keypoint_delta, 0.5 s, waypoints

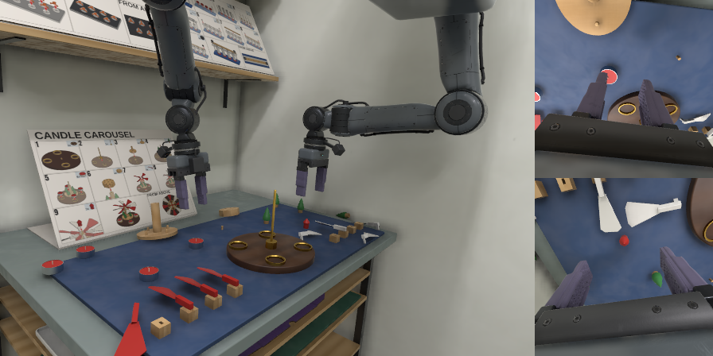R 145 223 1009, 0 100 0, -63 0 -78, 94. L -172 242 857, 16 99 -4, 69 -8 72, 45. Base. Camera 1203, 1 19 98, 100 -7 0

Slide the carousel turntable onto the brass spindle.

R500500500501500500501500500 L424498500453500544438496561
